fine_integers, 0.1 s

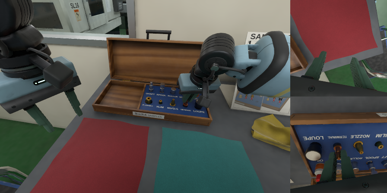R 572 -196 71, 34 -1 -94, 3 100 0, 11. L 436 159 161, 0 0 -100, -67 74 0, 51. Base. Head -5 40. Camera 241 -7 373, 76 -7 -64, -9 -100 0
57241,-19597,7092,460,27950,-87,1083,43565,15874,16062,11212,-29296,8,5075,0,0,0,-868,6984

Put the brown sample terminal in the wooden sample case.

57241,-19597,6892,459,27950,-87,875,43565,15874,16062,11213,-29295,10,5075,-8,3,0,-839,6974
